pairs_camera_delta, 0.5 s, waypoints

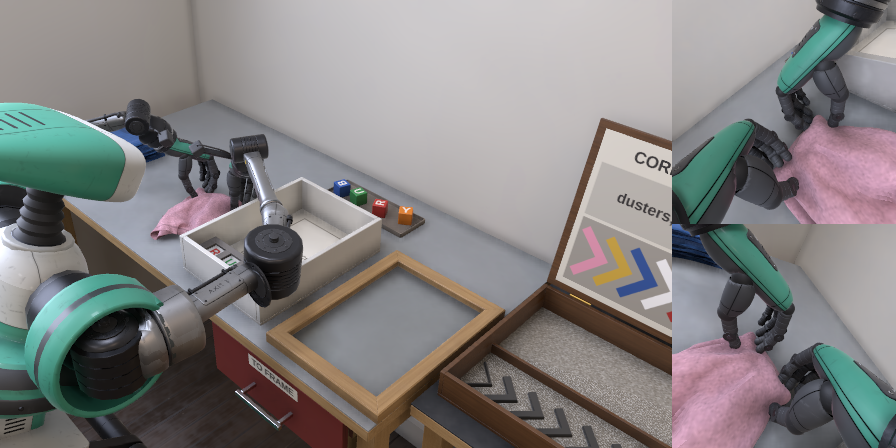R -225 -48 1581, -18 82 54, -6 -56 83, 25, tips 15 27 124, 21 67 125, 4 66 125, -12 66 122, -28 68 109. L -304 -75 1608, 7 89 44, -84 30 -46, 22, tips 15 -28 124, 21 -65 126, 4 -65 126, -12 -67 121, -28 -68 109. Base. Camera 873, 2 -83 -56

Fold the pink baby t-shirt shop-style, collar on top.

R: position x=+0 y=+0 z=+0 grip=-15 thumb thumb_x=+0 thumb_y=+7 thumb_z=+0 index index_x=+0 index_y=-8 index_z=+0 middle middle_x=+0 middle_y=-10 middle_z=+0 ring ring_x=+0 ring_y=-10 ring_z=+0 little little_x=+0 little_y=-8 little_z=+0 | L: position x=+2 y=+0 z=+2 grip=-18 thumb thumb_x=+0 thumb_y=-8 thumb_z=+0 index index_x=+0 index_y=+13 index_z=+0 middle middle_x=+0 middle_y=+11 middle_z=-1 ring ring_x=+0 ring_y=+8 ring_z=+0 little little_x=+1 little_y=+10 little_z=+0 | base forward=+0 left=+0 turn_left=+0.0
